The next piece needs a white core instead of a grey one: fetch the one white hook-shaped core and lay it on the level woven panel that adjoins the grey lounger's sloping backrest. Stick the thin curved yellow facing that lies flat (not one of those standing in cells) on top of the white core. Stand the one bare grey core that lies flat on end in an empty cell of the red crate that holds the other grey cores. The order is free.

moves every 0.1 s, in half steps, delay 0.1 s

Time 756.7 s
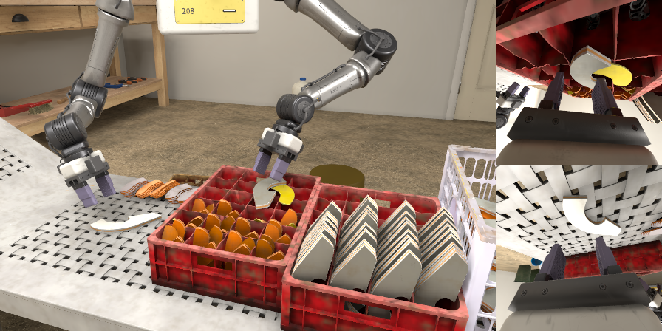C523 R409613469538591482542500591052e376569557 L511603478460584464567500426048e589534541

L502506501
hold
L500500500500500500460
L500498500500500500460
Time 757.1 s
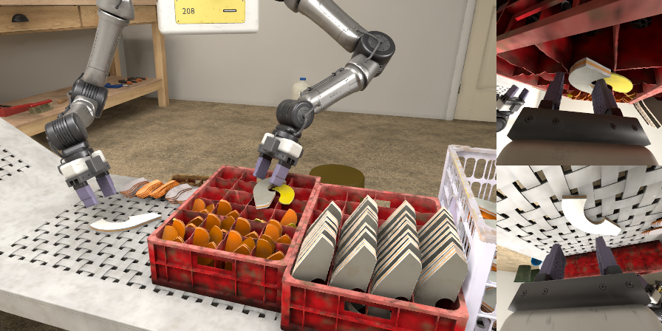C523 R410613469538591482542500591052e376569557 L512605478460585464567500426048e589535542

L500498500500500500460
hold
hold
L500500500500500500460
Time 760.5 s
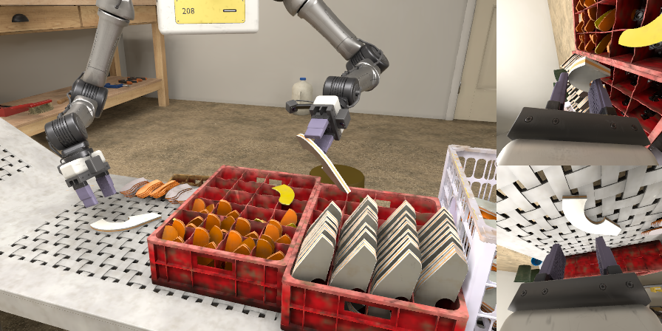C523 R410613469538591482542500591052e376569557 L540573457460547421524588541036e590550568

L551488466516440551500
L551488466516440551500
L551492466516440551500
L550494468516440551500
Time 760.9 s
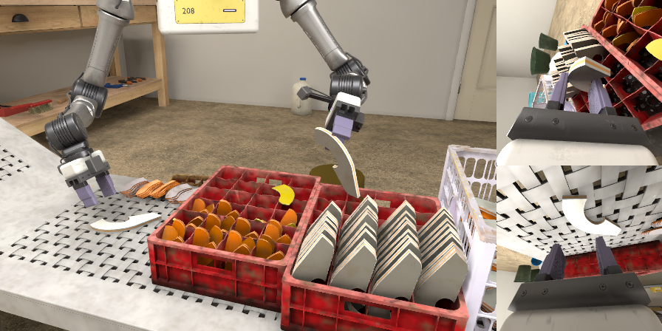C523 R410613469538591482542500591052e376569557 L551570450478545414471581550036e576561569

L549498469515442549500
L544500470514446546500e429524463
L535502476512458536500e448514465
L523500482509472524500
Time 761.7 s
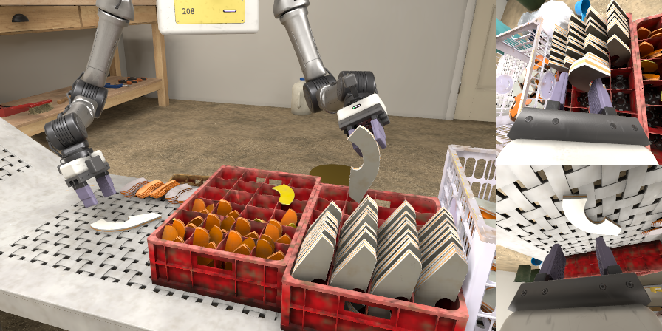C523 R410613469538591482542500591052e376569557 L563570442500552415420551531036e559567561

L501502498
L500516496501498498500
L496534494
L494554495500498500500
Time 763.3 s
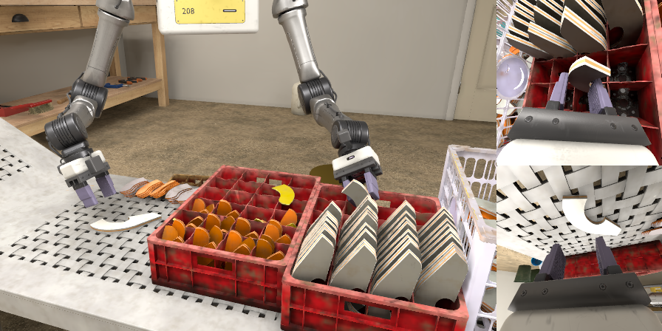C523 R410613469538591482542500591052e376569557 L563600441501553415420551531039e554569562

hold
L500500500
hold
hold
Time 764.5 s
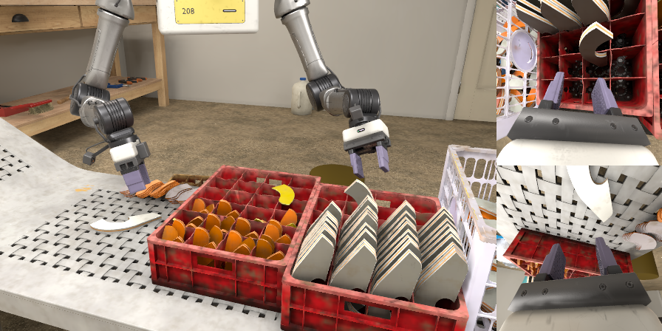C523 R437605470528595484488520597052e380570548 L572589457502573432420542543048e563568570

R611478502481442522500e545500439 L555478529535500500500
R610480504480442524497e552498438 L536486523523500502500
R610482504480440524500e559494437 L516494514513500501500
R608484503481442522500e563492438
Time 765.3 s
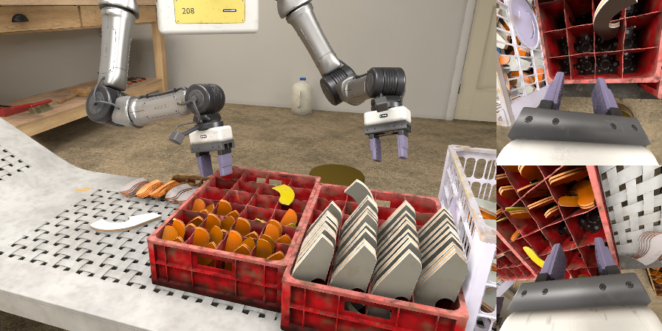C523 R487597471512595472411523540049e409566519 L582585463501587450419530551048e574561566

R612484500481442522500
R612484500481442522500
R611482502481442522500
R605482501482446520500
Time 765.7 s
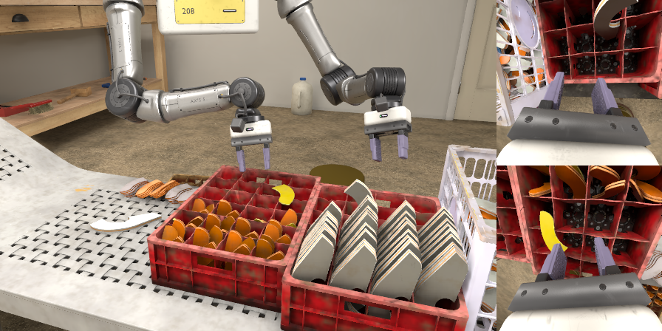C523 R510593471510593464400509496049e427559509 L582585463501587450419530551048e574561566

R581484501486458516500
R552490502491472509500
R523496502497486503500
hold
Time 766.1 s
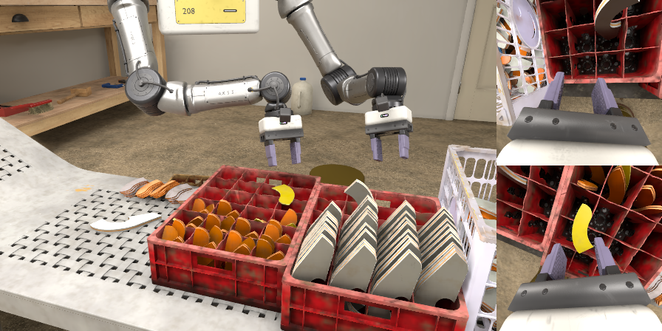C523 R523591471511591460403500474049e437554505 L583585463501587450420531551048e574561566

R498500499500500500500
R500500500
hold
hold
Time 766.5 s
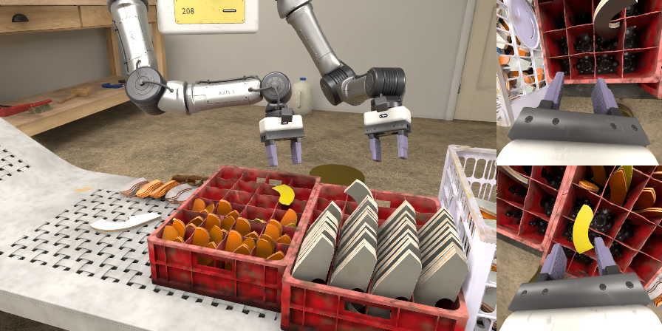C523 R523591471511591459404500474049e438553505 L582585463501587450419530551048e574561566

hold
R501500503 L500500500
hold
hold
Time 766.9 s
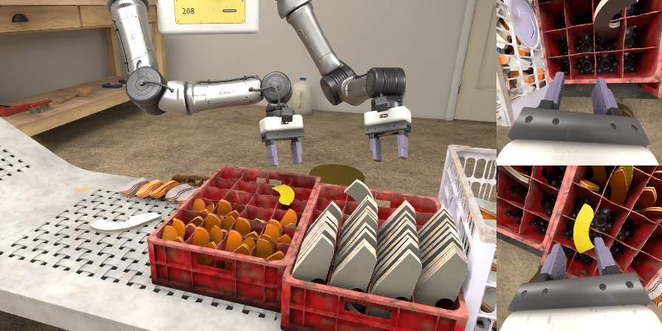C523 R523591471511591459404500474049e438553505 L582585463501587450419530551048e574561566

hold
R501518492
R501540483 L500500500
R502556477
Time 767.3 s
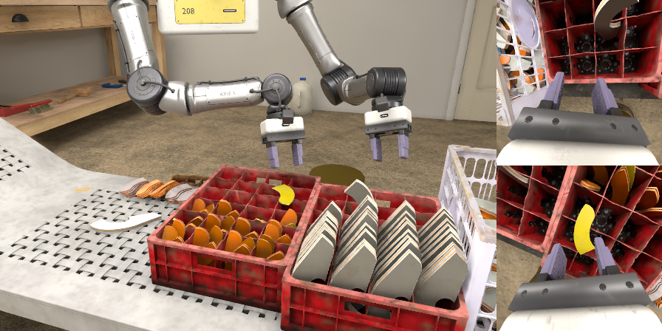C523 R523595470511591460403500474049e438554506 L582585463501587450419530551048e574561566

R503560479498498499500
R504550486
R502534496
R500516500
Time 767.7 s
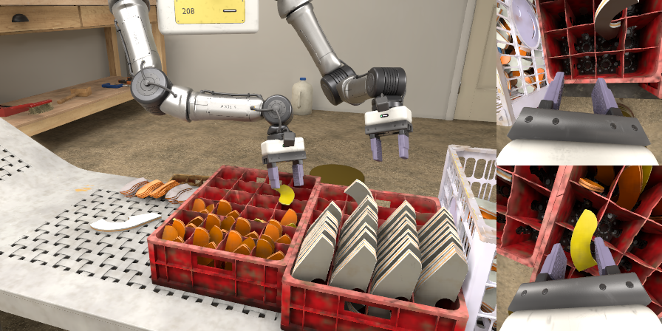C523 R524605467511590459404500473049e440554507 L583585463501587450419530551048e574561566

hold
hold
R500500500500500500497
R500500500500500500497
hold
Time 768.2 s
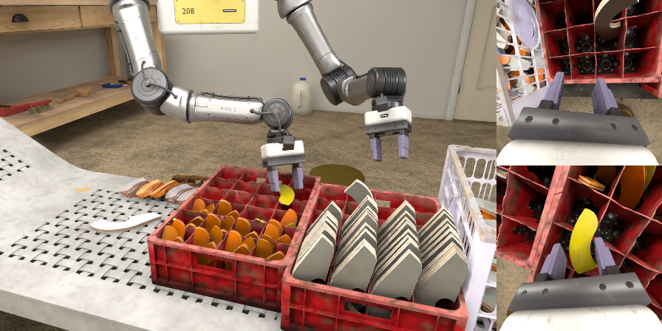C523 R524606467511590459404500473049e440554507 L582585463501587450419530551048e574561566

hold
R500500500500500500497
R501500498500500500497
R501500498500500500497
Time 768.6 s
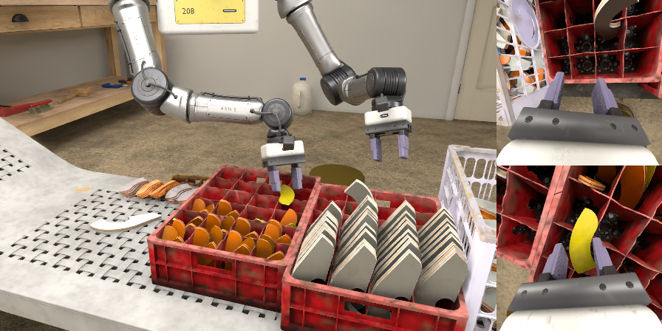C523 R524606467511590459404500473043e440554507 L582585463501587450419530551048e574561566

R500498500500500500497
R500500500500500500497
R500500500500500500497
R500500500500500500497
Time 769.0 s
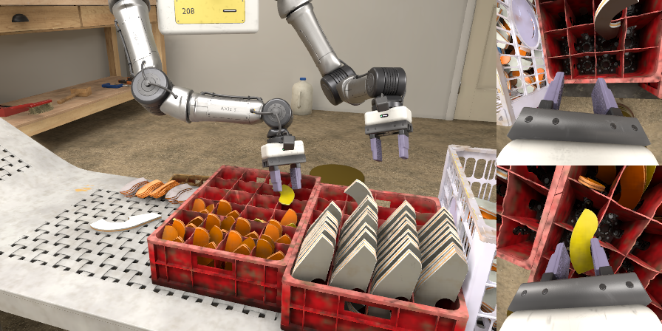C523 R524606467511590459404500473037e440554507 L582585463501587450419530551048e574561566

hold
R500498500500500500497
R500486500500500500497
R500472500500500500497
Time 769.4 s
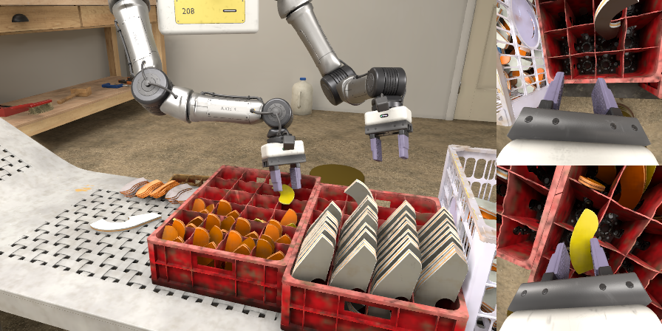C523 R524606467511590459404500473037e440554507 L582585463501587450419530551048e574561566

R500456500500500500497
R500448500500500500497e496496494
R500454500500500500497
R500470500500500500497
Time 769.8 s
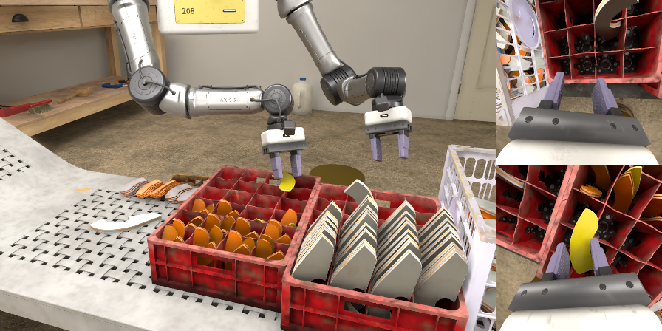C523 R524595467512590459404500473036e439553505 L582585463501586450419530551048e574561566

R500484500500502500497
R500494500500502500497
R500500500500500500497
R500502500500500500497
R498502499500500500497
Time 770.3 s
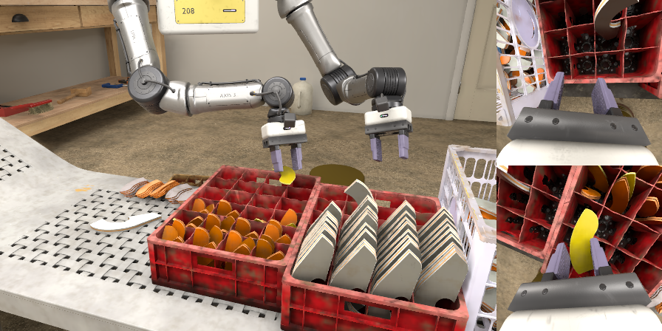C523 R524593467512590459404500473036e439553505 L582585463501587450419530551048e574561566

R500500500500500500497
R498500499
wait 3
R478498501500506500500
R453496503500514500500
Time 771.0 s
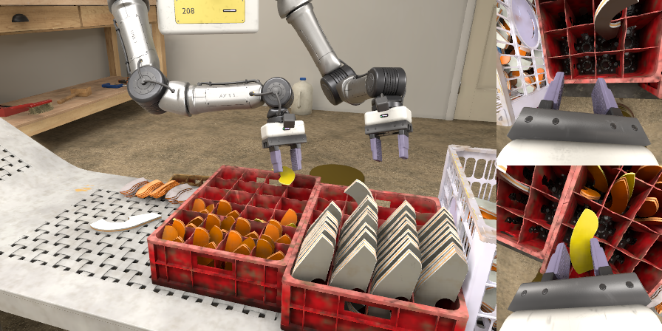C523 R523593467511590459404500474036e438553505 L582585463501587450419530551048e574561566

R421494504500522500500
R399494505502530501500
R386494505502534501500
R386496505499534502500
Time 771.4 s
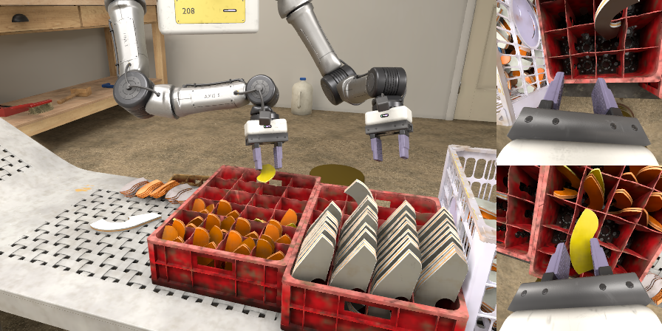C523 R506592468504591458400501491036e423558506 L582585463501587450419530551048e574561566

R385498507499534502500
R385502507500534500500
R385506507502534501497e418516531
R385512507502534501497e421514534
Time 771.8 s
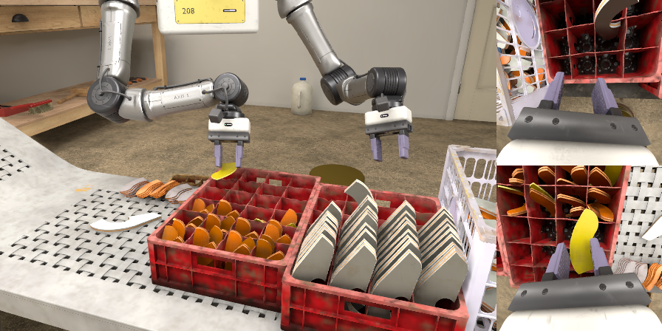C523 R485592469495590458401501512036e409560509 L583585463501587450419530551048e574561566

R387518508500534500500e423510535
R387522506499534502497e422506537
R389530507499534502497
R394536507500534500500
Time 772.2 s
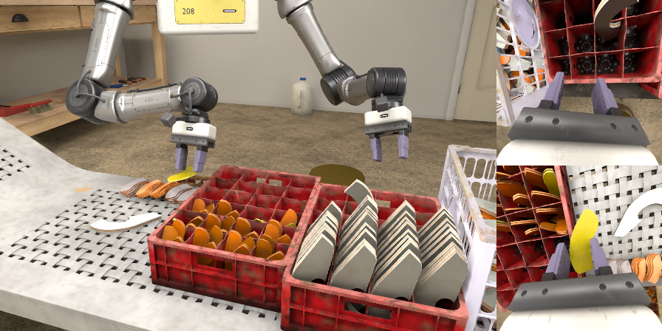C523 R461595470485591460407500536036e392562517 L582585463501587450419530551048e574561566

R397546508500534500497
R400552507502534501497
R409560507502534501497
R421564506500530500500
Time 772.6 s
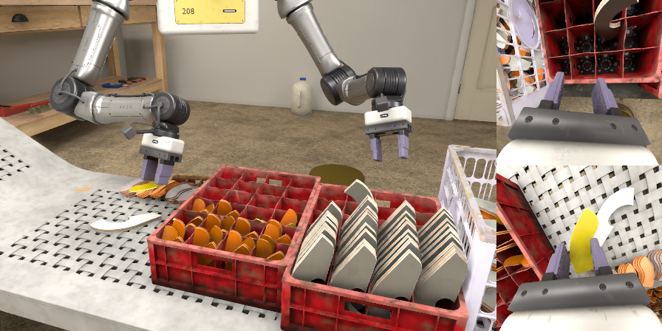C523 R440604472476591466418500558036e378562525 L582585463501587450419530551048e574561566

R443554505500524500500
R465536504500516500500
R484518502
hold
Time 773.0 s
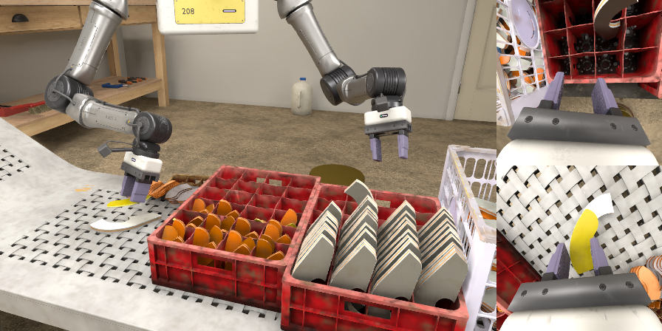C523 R427615473470591471430500571036e373562531 L582585463501587450419530551048e574561566

hold
hold
R495518496500502500500
R493538492
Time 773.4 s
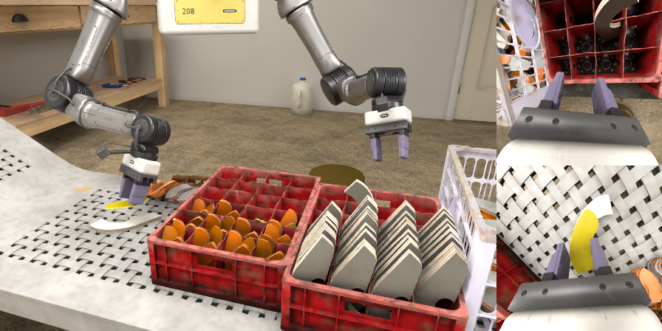C523 R426616473470591471430500572036e373562531 L582585463501587450419530551048e574561566

R491552491500502500500
R491552491
R494542495
R496526498499502502510
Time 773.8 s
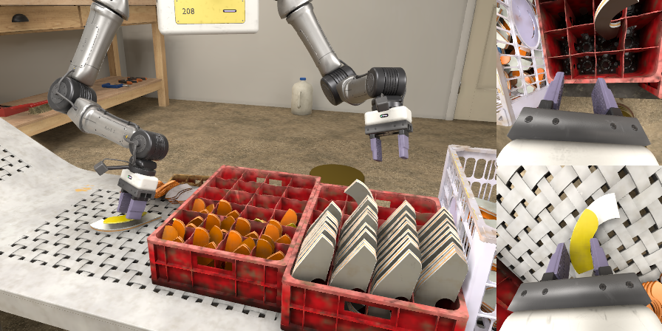C523 R424627471469591471431500573036e375563532 L582585463501587450419530551048e574561566

R499512502499502502506
hold
R500500500
hold
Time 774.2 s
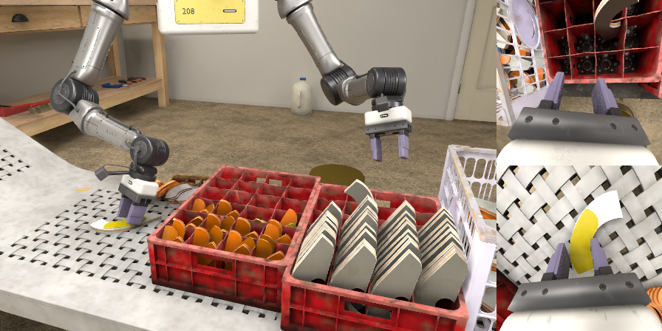C523 R424629471468590471432499573046e376564532 L583585463501587450419530551048e574561566

hold
hold
hold
R500492500
R500484500500500500497
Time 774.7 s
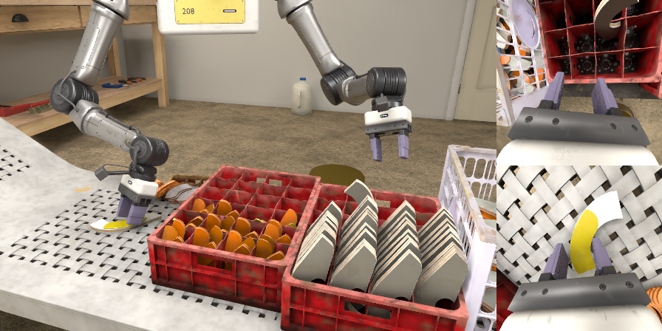C523 R424628471468590471432499573042e376564532 L583585463501587450419530551048e574561566

R500486500
R500494500500500500497
hold
R500500500500500500497
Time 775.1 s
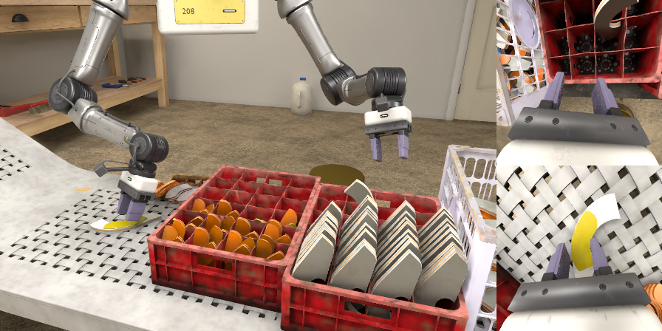C523 R424626471468590471432499573036e375563532 L582585463501587450419530551048e574561566

hold
R500500500500500500497
hold
R500500500500500500497
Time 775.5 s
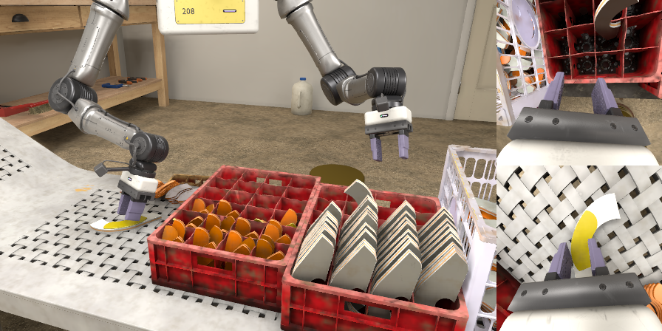C523 R424626471468590471432499573030e375563532 L582585463501587450419530551048e574561566

hold
R500500500500500500497
hold
R500500500500500500497
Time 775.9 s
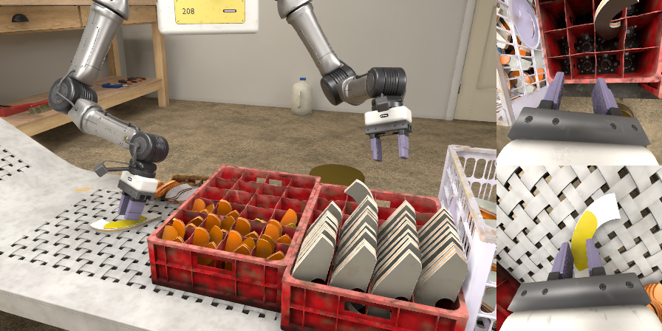C523 R424626471468590471432499573025e375563532 L582585463501587450419530551048e574561566

hold
R500500500500500500497
hold
R500500500500500500497
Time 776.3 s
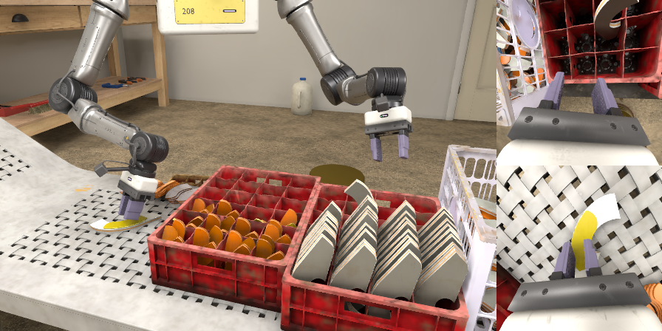C523 R424626471468590471432499573019e375563532 L582585463501587450419530551048e574561566

hold
R500502500
R500508500
R500516500
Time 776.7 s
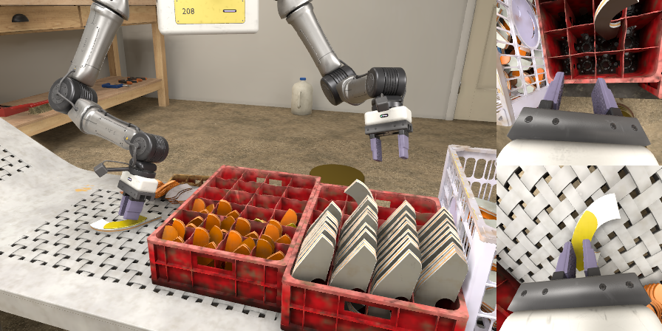C523 R424626471468590471432499573016e375563532 L582585463501587450419530551048e574561566

R500520500
R500518500
hold
hold
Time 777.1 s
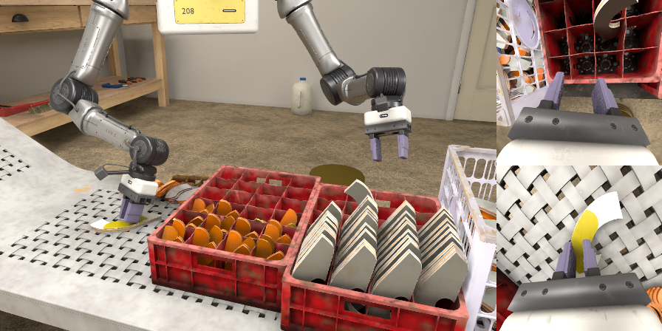C523 R424628471469590471432500573015e376564532 L582585463501587450419530551048e574561566

hold
R500496500500500500500
R502474501501500498521
R508440506
R514414513498500499540
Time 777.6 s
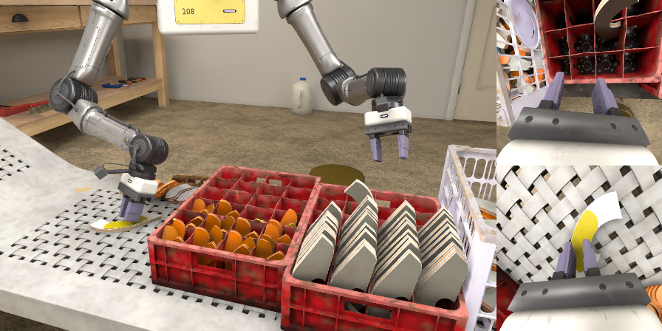C523 R424626471469591472432500573016e375563531 L583585463501587450419530551048e574561566

R518402519498500499540e489492500
R520400520500500500540e495494496
R521404521502500501540
R520410518499500502540
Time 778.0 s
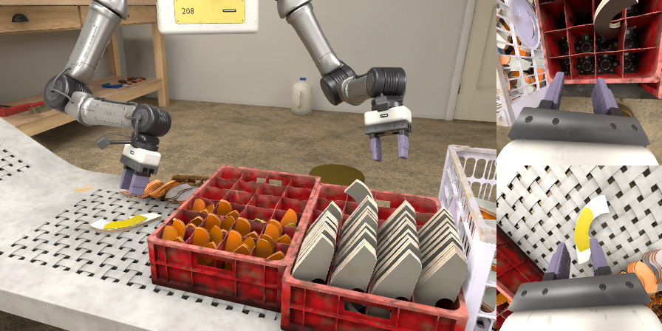C523 R427607474470591471432501573039e372562531 L582585463501586450419530551048e574561566

R516430514499500502540
R509454509500500500537
R505478504
hold
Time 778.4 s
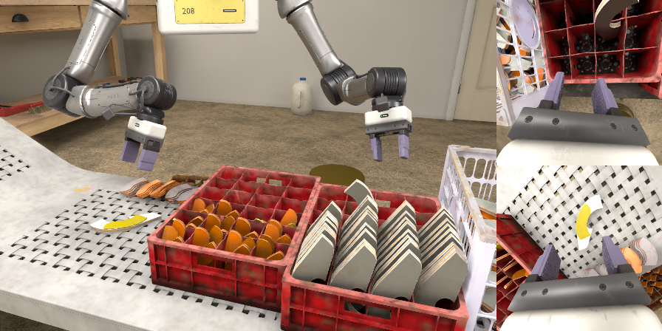C523 R431593477470591471432501573075e373561528 L583585463501587450419530551048e574561566

R502498501
hold
hold
hold
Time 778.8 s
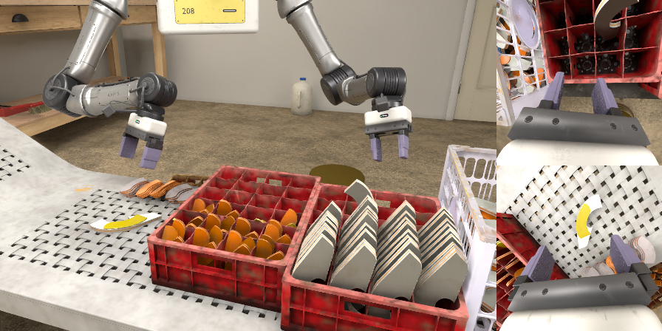C523 R431592478470591471432500573094e373561528 L582585463501587450419530551048e574561566

hold
hold
hold
hold
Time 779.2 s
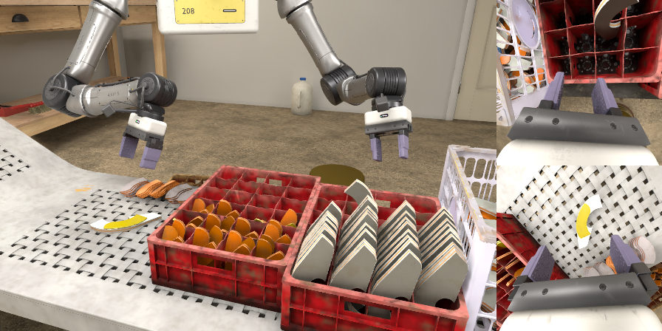C523 R431592477470591471432500573094e373561528 L582585463501587450419530551048e574561566

hold
hold
hold
hold
